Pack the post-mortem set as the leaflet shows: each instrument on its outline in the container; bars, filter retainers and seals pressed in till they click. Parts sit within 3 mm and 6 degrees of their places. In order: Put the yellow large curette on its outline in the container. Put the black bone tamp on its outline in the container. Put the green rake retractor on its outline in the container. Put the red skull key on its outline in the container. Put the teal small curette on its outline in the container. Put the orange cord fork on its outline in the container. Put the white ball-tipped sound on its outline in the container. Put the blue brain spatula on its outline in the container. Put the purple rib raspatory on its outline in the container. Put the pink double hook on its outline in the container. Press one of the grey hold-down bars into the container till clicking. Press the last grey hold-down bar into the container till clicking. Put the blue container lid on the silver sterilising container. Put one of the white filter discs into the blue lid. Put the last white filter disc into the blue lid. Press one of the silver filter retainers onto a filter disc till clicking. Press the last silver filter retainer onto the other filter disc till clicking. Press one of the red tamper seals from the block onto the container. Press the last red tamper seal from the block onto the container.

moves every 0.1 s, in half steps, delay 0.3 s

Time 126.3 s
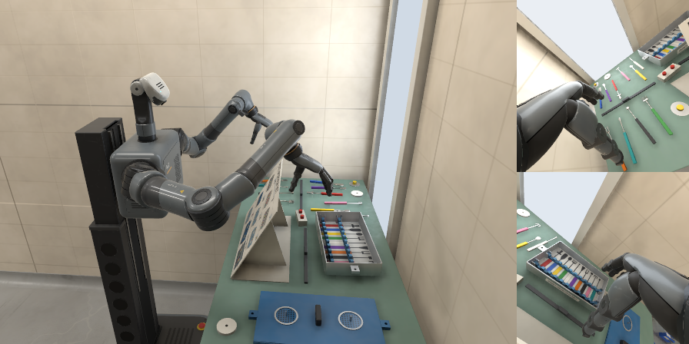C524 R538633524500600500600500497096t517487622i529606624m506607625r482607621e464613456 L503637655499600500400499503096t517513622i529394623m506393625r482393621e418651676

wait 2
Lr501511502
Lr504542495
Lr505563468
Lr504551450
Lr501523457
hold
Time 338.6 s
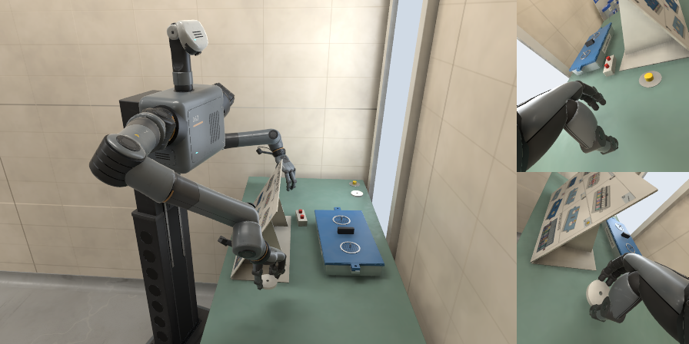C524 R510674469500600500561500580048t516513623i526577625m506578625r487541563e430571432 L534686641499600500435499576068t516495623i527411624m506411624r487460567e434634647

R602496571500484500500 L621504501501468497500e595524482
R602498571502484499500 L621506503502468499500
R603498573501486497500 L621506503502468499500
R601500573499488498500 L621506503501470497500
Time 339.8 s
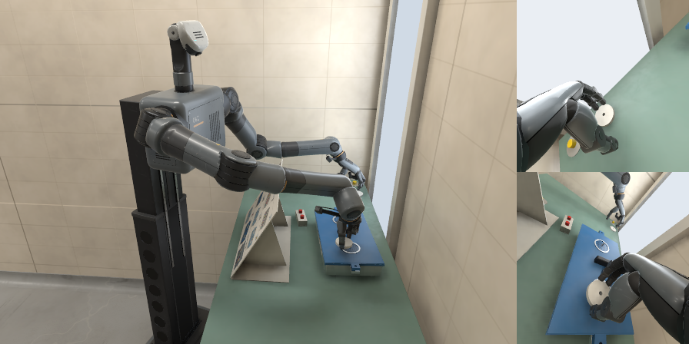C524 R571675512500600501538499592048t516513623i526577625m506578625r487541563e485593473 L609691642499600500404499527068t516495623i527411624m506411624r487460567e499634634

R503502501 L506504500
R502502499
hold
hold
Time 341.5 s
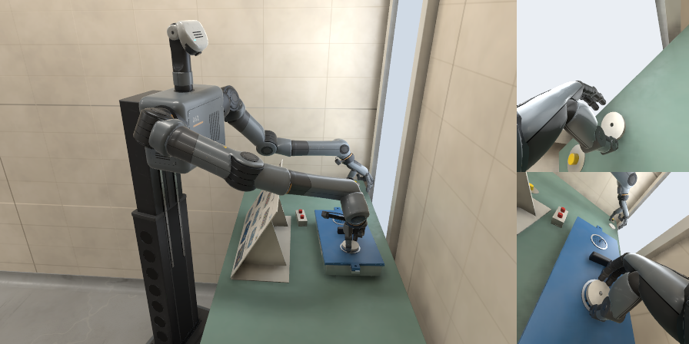C524 R574681514502600501538498592048t516513623i526577625m506578625r487541563e486598481 L613692642500600501404500527068t516495623i527411624m506411624r487460567e504631632

R500502500
hold
Rt500502500i500499500m500499500
Rt500501500i500501500m500500501
Rt500499500m500501500
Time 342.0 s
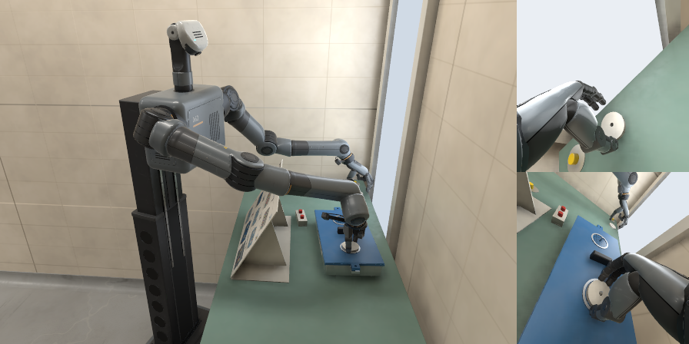C524 R574682514502600501538498592049t516512623i526577625m506578625r487541563e486599481 L613692642500600501404500527068t516495623i527411624m506411624r487460567e504631632

Rt500498500i500502500m500502500
Rt500498500i500503500m500503500
Rt500497500i500503500m500504500
Ri500503500m500506500
hold
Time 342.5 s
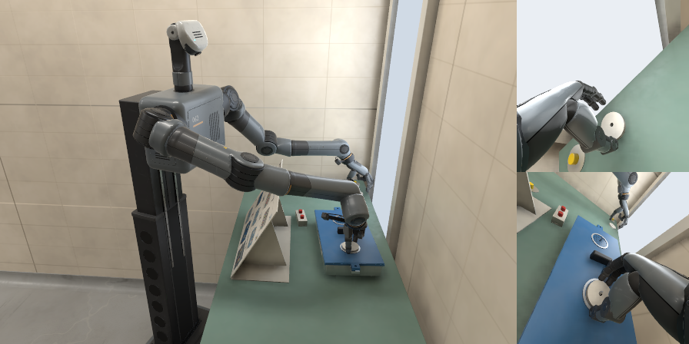C524 R574682514502600501539498592052t516511623i526579625m506579624r487541563e486599481 L613692642500600501404500527068t516495623i527411624m506411624r487460567e504631632

Rt501500500i500503500r500500501
Rt500501500i500502500
Rt500501500
R500498500
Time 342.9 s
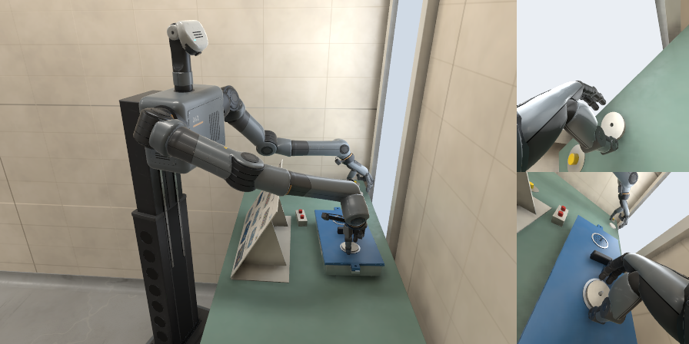C524 R574682514502600501538498592058t516509623i527583625m506584624r487541563e486599481 L613692642500600501404500527068t516495623i527411624m506411624r487460567e504631632

hold
R500496500
R500494500r500499502
R498490501
R497482499m500499500r500499502
R499472498
R500466500r500500501e502474482
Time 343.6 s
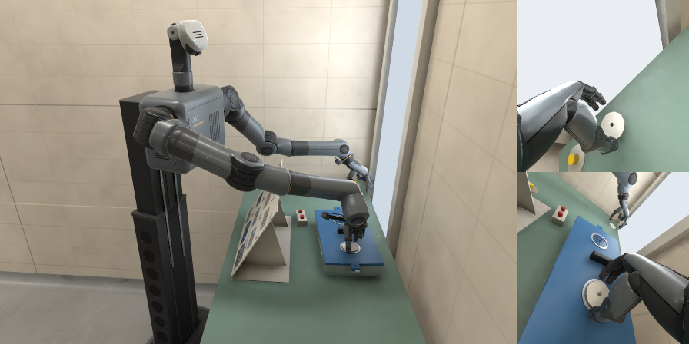C524 R574681514502600501538498592058t516509623i527583625m506584624r487540565e486598480 L613692642500600501404500527068t516495623i527411624m506411624r487460567e504631632

R499464498
R500466500
R498476501
R500486500
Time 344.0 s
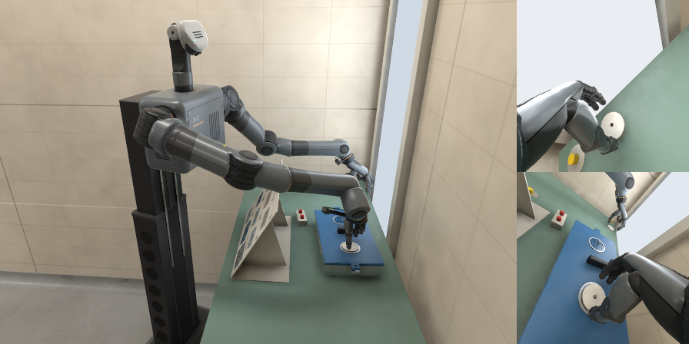C524 R574674514502600501538498592057t516509623i527583625m506584624r487540566e486593476 L613692642500600501404500527068t516495623i527411624m506411624r487460567e504631632

hold
hold
hold
hold
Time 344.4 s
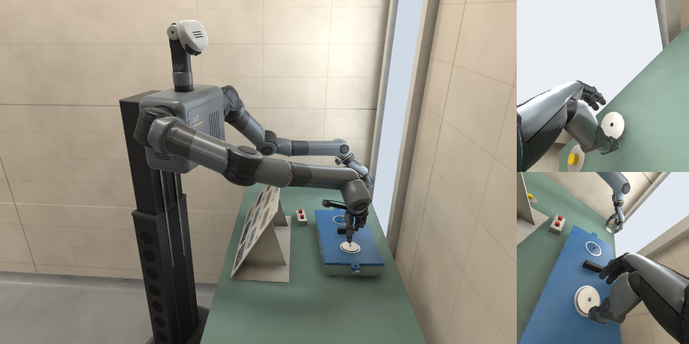C524 R574670514502600501539498592057t516509623i527583625m506584624r487540566e486591474 L613692642500600501404500527068t516495623i527411624m506411624r487460567e504631632

hold
R497500499
hold
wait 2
R500500500 Le499496511
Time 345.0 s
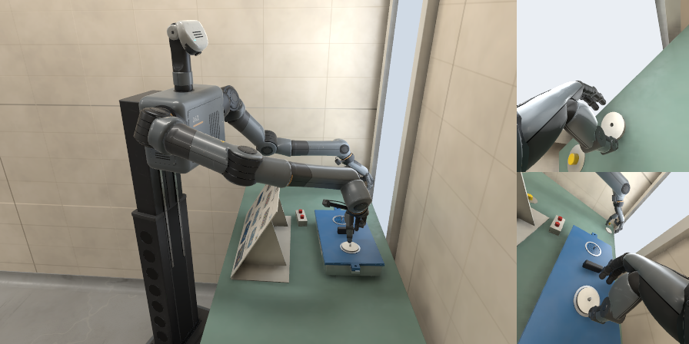C524 R574670514502600501538498592057t516509623i527583625m506584624r487540566e486591474 L613692642500600501404500527068t516495623i527411624m506411624r487460567e504631632

Le496488531
Le494480544
L497500499e495476548
L497500497498500501500e498472545
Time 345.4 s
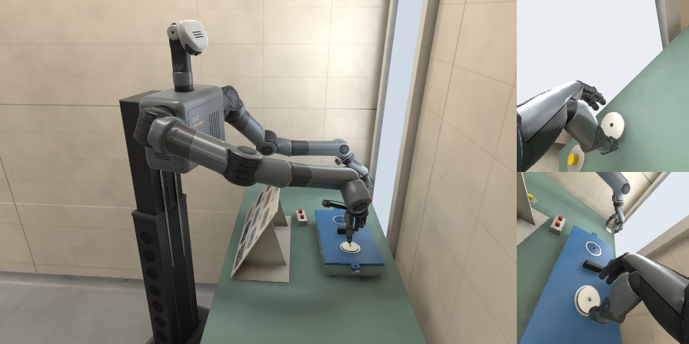C524 R574670514502600501539498592057t516509623i527583625m506584624r487540566e486591474 L613692642500600501404499527068t516495623i527411624m506411624r487460567e504630635

L499500496e502468542
L499502498e505464539
Le508460535
L497500499e512458534
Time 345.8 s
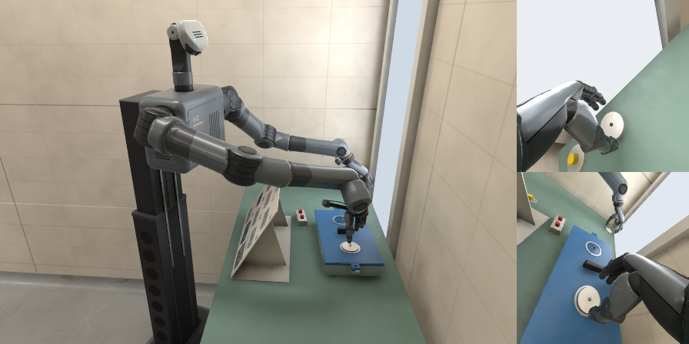C524 R574670514502600501538498592057t516509623i527583625m506584624r487540566e486591474 L613692642500600501404499527068t516495623i527411624m506411624r487460567e504624645

L497500499e514458529
L497500499498500501500e516458522
Le518458515
L498500501e519458513
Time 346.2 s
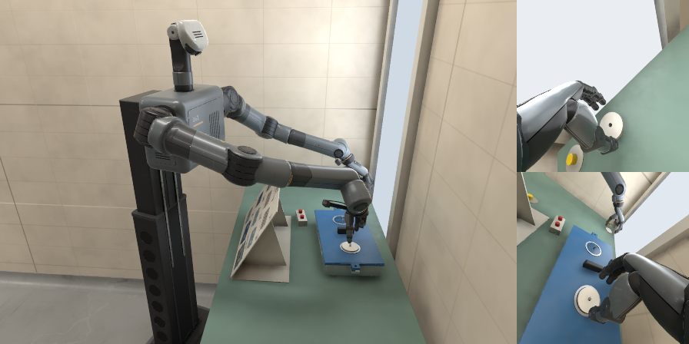C524 R574671514502600501538498592057t516509623i527583625m506584624r487540566e486591474 L613693642500600501404500527068t516495623i527411624m506411624r487460567e505615652

Le516466509
hold
hold
hold
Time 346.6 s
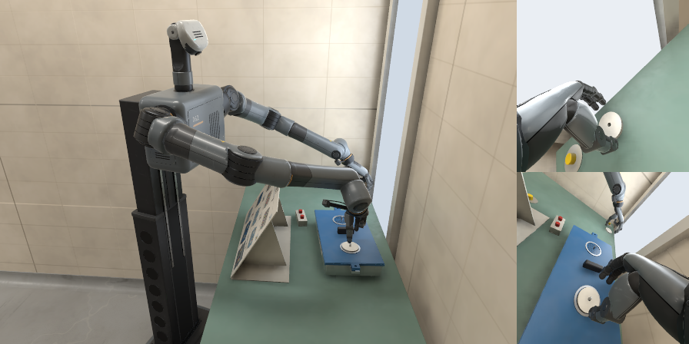C524 R574670514502600501539498592057t516509623i527583625m506584624r487540566e486591474 L613692642500600501404500527068t516495623i527411624m506411624r487460567e509607655

L500510500
L501518502502500499500
L501520502
L501518502
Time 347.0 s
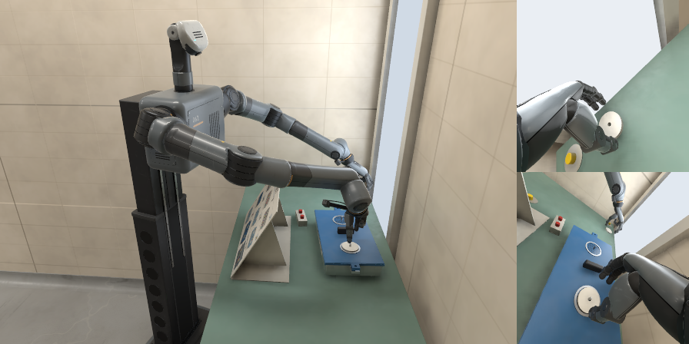C524 R574670514502600501538498592057t516509623i527583625m506584624r487540566e486591474 L613692642500600501404500527068t516495623i527411624m506411624r487460567e509607655

L500514500
L500510500
L499506498
hold
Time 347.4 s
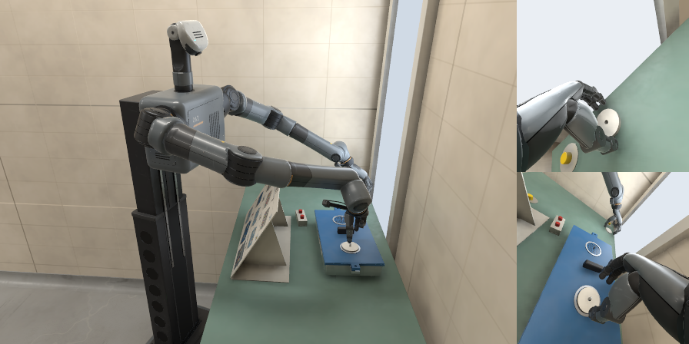C524 R574670514502600501539498592057t516509623i527583625m506584624r487540566e486591474 L613697643500600501404500527068t516495623i527411624m506411624r487460567e510609652

Lt501500501
hold
Lt501495501i500504501m500503501
Lt501489500i499510500m500508500
Li499513500m500512500
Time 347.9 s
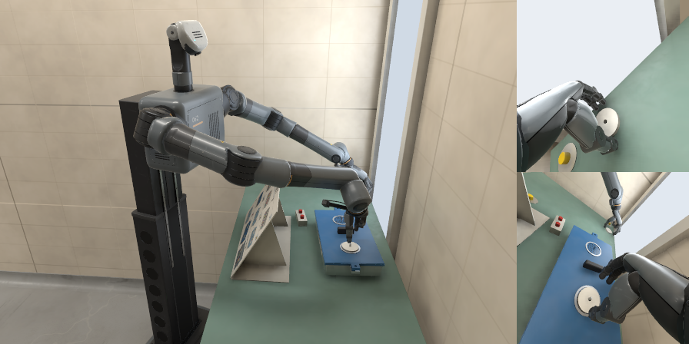C524 R574670514502600501538498592057t516509623i527583625m506584624r487540566e486591474 L613697643500600501404500527068t516495623i527411624m506411624r487460567e510609652

L498506501t500490500i499511500m500512500
Lt500489500i499512500m500512500
Lt500501500i500499500
Lt501498499i500500499m500500499r500500499
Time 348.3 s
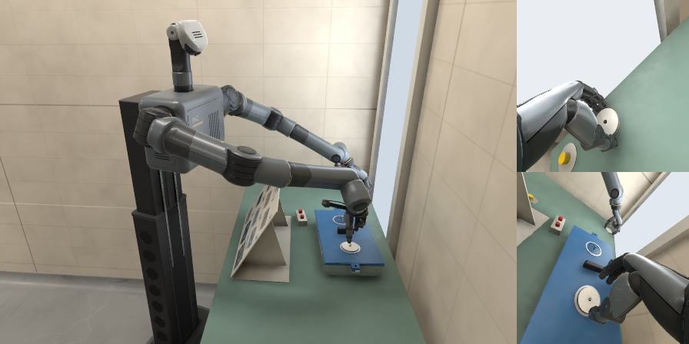C524 R574670514502600501538498592057t516509623i527583625m506584624r487540566e486591474 L613697642500600502404500527050t517489624i526423625m506422625r487460567e510609652

Lr500500498
Lt501496500i500501500r500500497
Lt501495500i500502500m500501500
L500506500
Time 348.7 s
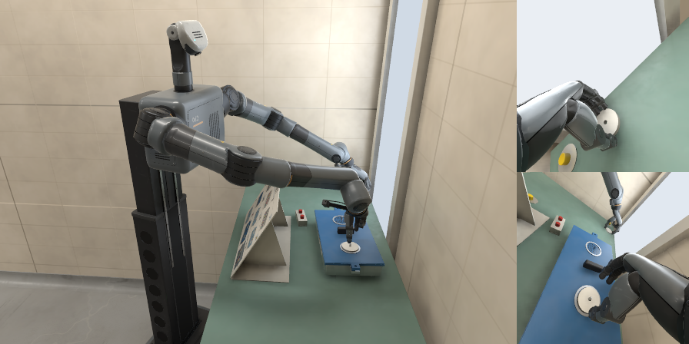C524 R574670514502600501539498592057t516509623i527583625m506584624r487540566e486591474 L613697642500600501404500527050t516491623i526424624m506424625r487460566e510609652

hold
Lr500499499
hold
hold
hold
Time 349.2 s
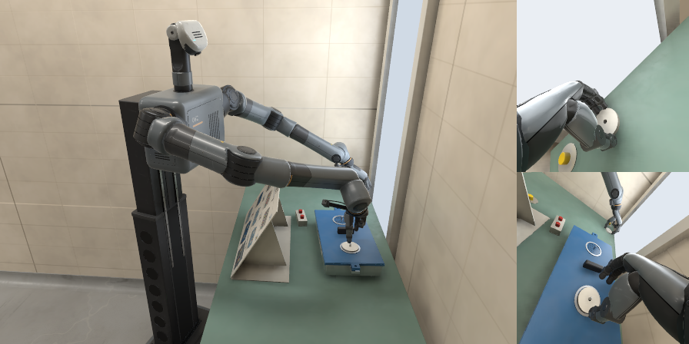C524 R574670514502600501538498592057t516509623i527583625m506584624r487540566e486591474 L613697642500600501404500527050t517490623i526424624m506423624r487459563e510609652

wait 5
L498504501
L498502501
L500498500
L500494500
L500486500
L497480499
L498474501
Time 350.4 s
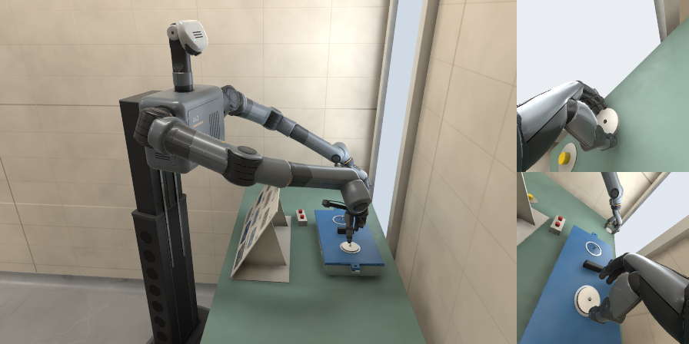C524 R574670514502600501539498592057t516509623i527583625m506584624r487540566e486591474 L613697642500600501404500527049t517489623i526424624m506423625r487459563e510609653

L498474501
L500478500
L500486500
L499492498t499496500m500502500
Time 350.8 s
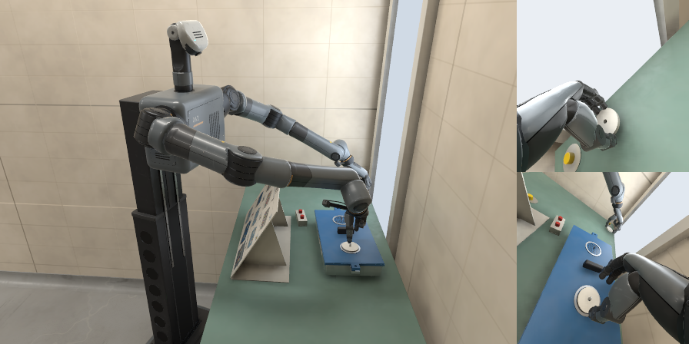C524 R574670514502600501539498592057t516509623i527583625m506584624r487540566e486591474 L613692643500600502404500527049t517489623i526424624m506423625r487459563e509606655

L500494500
hold
hold
hold
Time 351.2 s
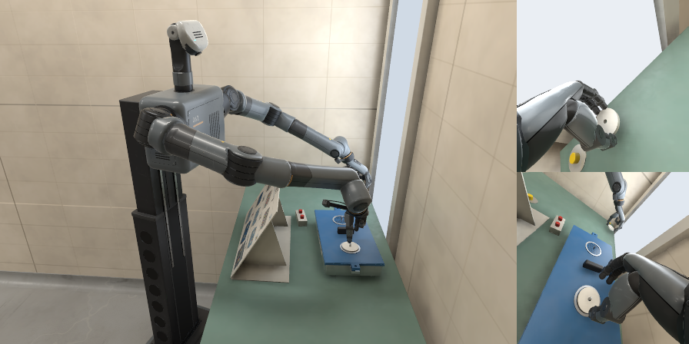C524 R574670514502600501539498592057t516509623i527583625m506584624r487540566e486591474 L613690642500600501404500527049t516489623i526424624m506423625r487459563e508605656

R487494481 L494480489500502500500
R474490460500502500500 L487460475500506500500
R455488435500506500500 L474448448500518500500
R438488418501510502500e446470415 L462448420500532500500
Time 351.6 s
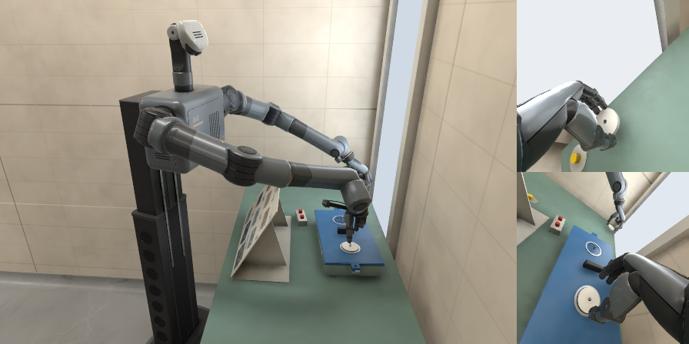C524 R573670513502600501538498592057t516509623i527583625m506584624r487540566e485591472 L613688642500600501404500527049t516489623i526424624m506423625r487459563e508604657

R432490405501512502500e438468416 L455458405500544500500
R430494401501514502500e427468421 L456466401500550500500
R430496401501516502500 L456478403501554502500t501496500
R432494401501518502500 L459482404501554502500
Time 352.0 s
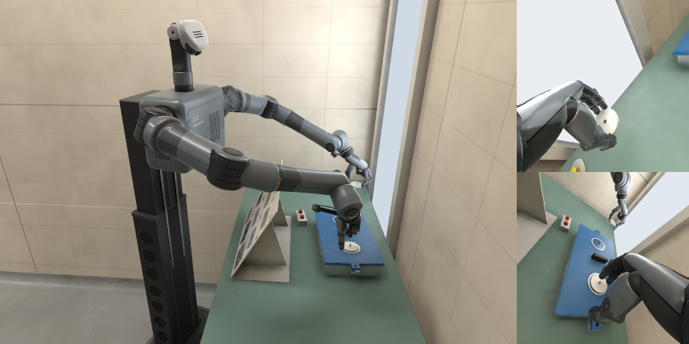C524 R559668493502600500546499589057t516509623i527583625m506584624r487540566e473585454 L605677624501600502414500552049t516489623i526424624m506423625r487459563e505597663

R430498401501518502500e421478449 L457486405498556501500
R430496399499518503500e422472457 L457488405498556501500
R430496399499518503500e420478464 L457492405498556501500
R430498399501518502500e420484470 L457496405500556500500
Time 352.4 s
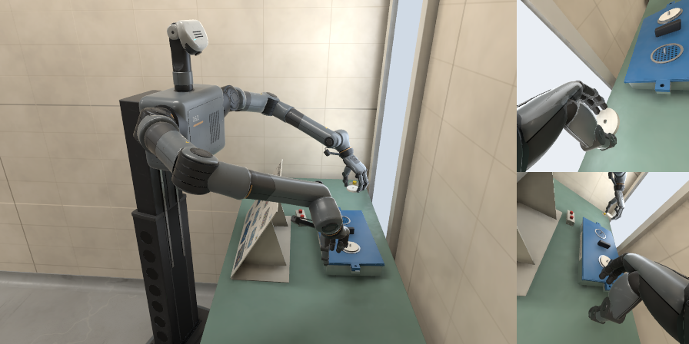C524 R544667471502600500557499582057t516509623i527583625m506584624r487540566e456580440 L596673603501600502442499582049t516489623i526424624m506423625r487459563e507595662

R430500399501516502500e429484478 L456500401500554500500
R430500401501514502500e435484484 L454502397500552500500
R437498407501512502500 L456504403498546501500
R443500418500510500500 L460508412498536501500
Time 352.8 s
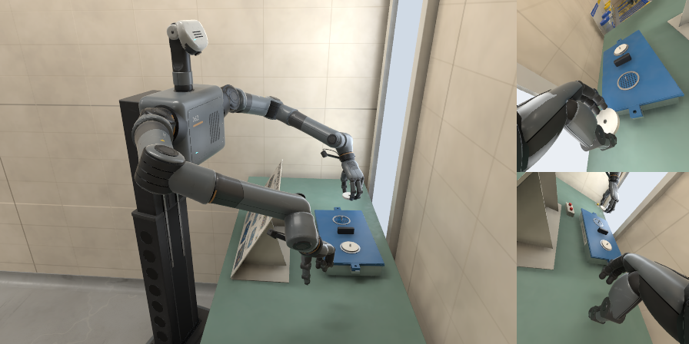C524 R530666452501600500567499575057t516509623i527583625m506584624r487540566e439576434 L587673585502600501475499597049t516489623i526424624m506423625r487459563e512600655

R453500436 L467512429500522500500
R467498452 L475510445500510500500e513510477
R479500469499502503500 L485510467
R487500481 L492510484
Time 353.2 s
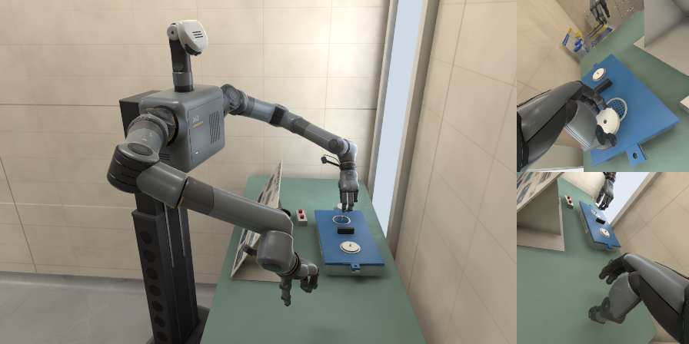C524 R517666433501600500572499570057t516509623i527583625m506584624r487540566e428574432 L578675564502600501504499600049t516489623i526424624m506423625r487459563e517606647

R495500491500500500500 L496508493
R497500497
hold
L500500500
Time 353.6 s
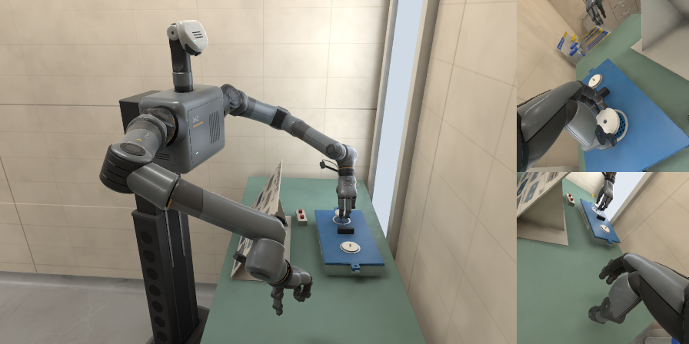C524 R514666430501600500572499569057t516509623i527583625m506584624r487540566e426574432 L576677560502600500504500600049t516489623i526424624m506423625r487459563e518607644

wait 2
L500504500499500498500
L500508500
L497510499
L498510501
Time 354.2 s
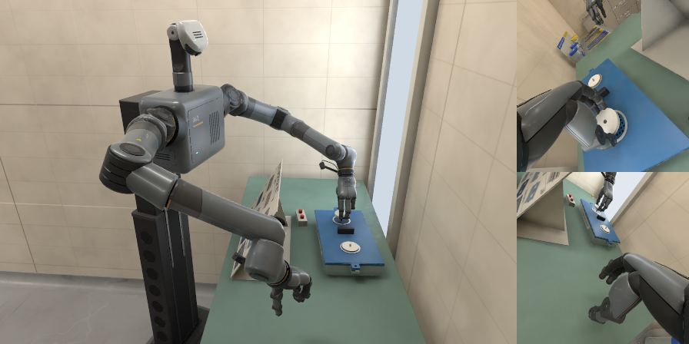C524 R514666430501600500572499569057t516509623i527583625m506584624r487540566e426574432 L576677560502600500504500600049t516489623i526424624m506423625r487459563e518607644

L500512500
L500512500
L500510500
L500510500
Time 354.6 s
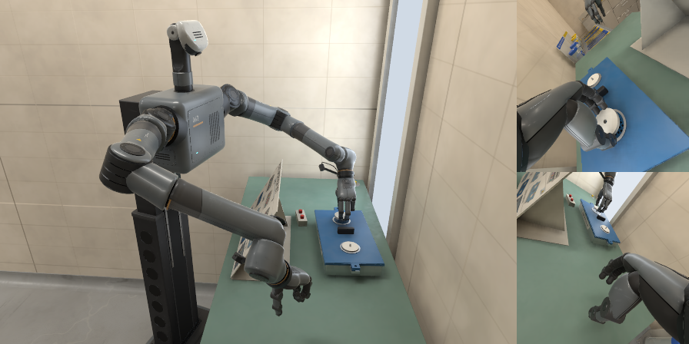C524 R514666430501600500572499569057t516509623i527583625m506584624r487540566e426574432 L576679560503600500504500600049t516489623i526424624m506423625r487459563e518608644

L500508500
L500506500
L500504500
hold
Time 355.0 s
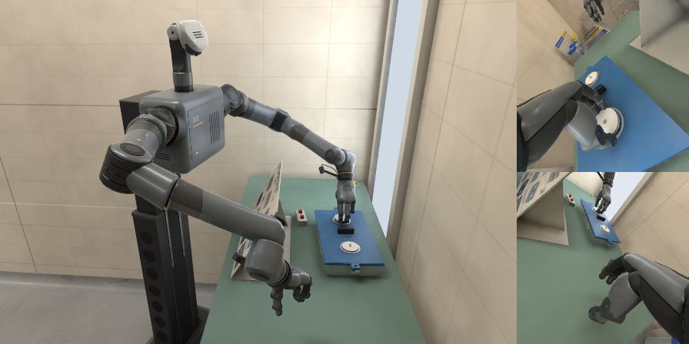C524 R514666430501600500572499569057t516509623i527583625m506584624r487540566e426574432 L576682560503600500504500600049t516489623i526424624m506423625r487459563e517609643

hold
Lt500498500i500501500m500501500
Lt499500500i500500501m500501500
Lt500501500i500499500m500499500
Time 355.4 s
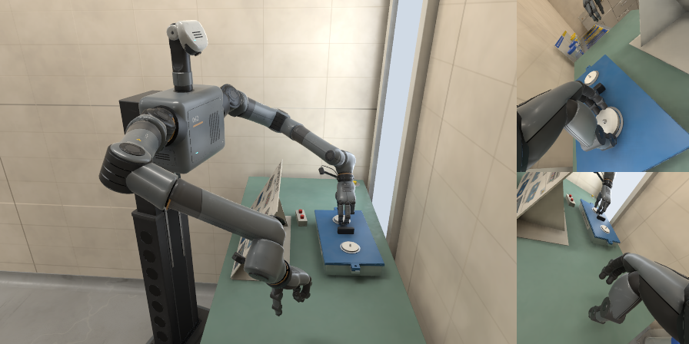C524 R514666429501600500572499569057t516509623i527583625m506584624r487540566e426574432 L576682560503600500504500600049t517489623i526424624m506424625r487459563e517609643

Lt500502500i500498500m500498500
L500502500t500502500i500497499m500497500
Lt500503500i500497500m500496500
Lt500502500i500497500m500495501
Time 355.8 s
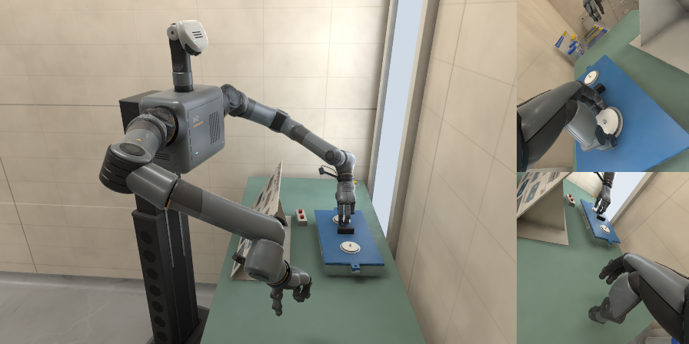C524 R514666430501600500572499569057t516509623i527583625m506584624r487540566e426574432 L576682560503600500504500600051t516491623i526423625m506423624r487459563e517609643

Lt501500500m500495501
Lt500499500m500495501
Lt500499500m500495501
Li500499500m500496500
L500498500t500499500i500498500r500501502
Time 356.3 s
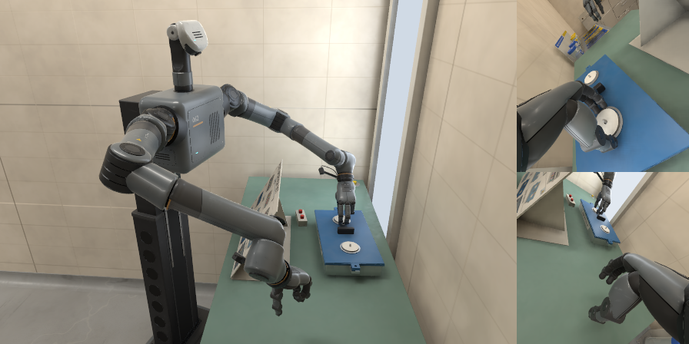C524 R514666430501600500572499569057t516509623i527583625m506584624r487540566e426574432 L576682560503600500504500600056t517493623i527419625m506420624r487459563e517609643

L500496500
L500496500m500501500
L500494500t500499500i500499500m500501500r500500502
L500490500
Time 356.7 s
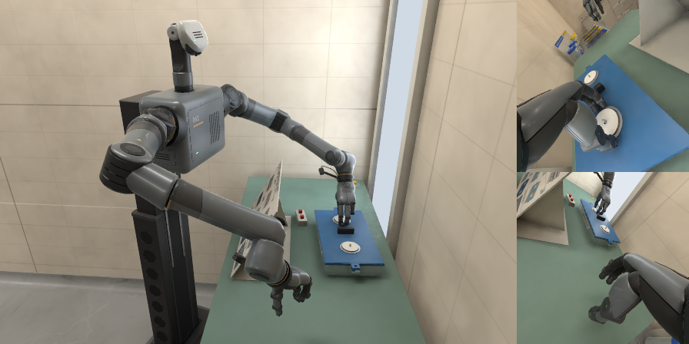C524 R514666430501600500572499569057t516509623i527583625m506584624r487540566e426574432 L576682560503600500504500600059t516492623i527417625m506415625r487460564e517609643

L500482500
L500472500r500500501
L501466502
L498462501
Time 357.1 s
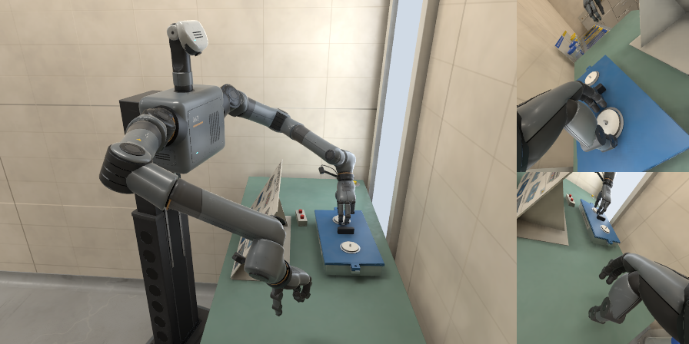C524 R514666429501600500572499569057t516509623i527583625m506584624r487540566e426574432 L576681560503600500504500600058t517491623i527417625m506416625r487460566e517608644

L498466501
L500476500
L500488500
hold
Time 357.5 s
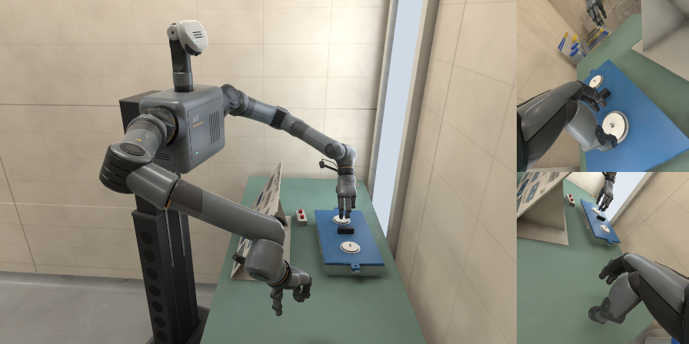C524 R514666430501600500572499569057t516509623i527583625m506584624r487540566e426574432 L576672560503600500504500600058t517491623i527417625m506416625r487460567e518605646

hold
hold
L508504523500498500500t500494500i499505500m500505500
L519506549500492500500
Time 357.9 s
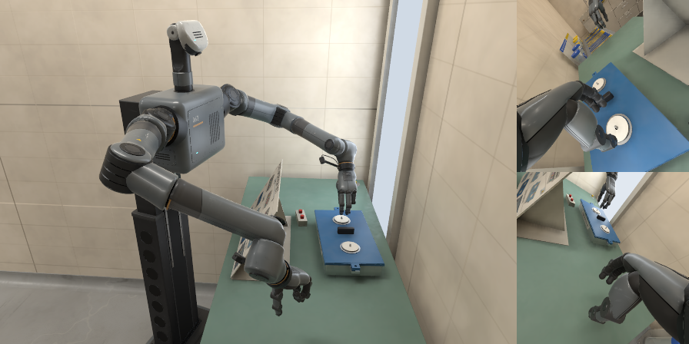C524 R514666430501600500572499569057t516509623i527583625m506584624r487540566e426574432 L576671560503600500504500600058t517491623i527417625m506416625r487460567e518605646

L527508573500478500500t500495500i500505500m500505500
L533510590500464500500t500501500i500501500m500501500e473474545
L534512600501452502500t500497500i500501500m500502500r500500499
L536512600501446502500t500499500i500502500m500502500r500500501
